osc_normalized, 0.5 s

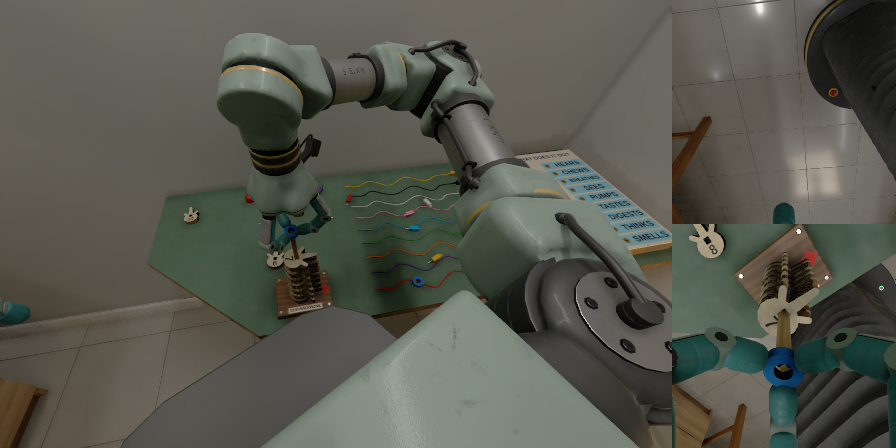R 358 -139 236, 0 0 -100, -100 -1 0, 20, tips 0 -19 132, 15 7 132, -16 8 132. L 348 241 339, 0 0 -100, 0 -100 0, 142, tips 0 82 147, 71 -41 147, -71 -41 147. Base. Head -34 50. Camera 89 -43 597, 53 -36 -77, -56 -83 0

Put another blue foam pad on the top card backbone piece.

[-0.002, 0.001, -0.176, 0.000, 0.000, 0.000, 0.93, 0.000, 0.000, 0.000, 0.000, 0.000, 0.000, 0.000, 0.000, 0.000, 0.000, 0.000, 0.000, 0.000, 0.000, 0.000, -1.00, 0.000, 0.000, 0.000, 0.000, 0.000, 0.000, 0.000, 0.000, 0.000, 0.000, 0.000, 0.000, 0.000, 0.000]
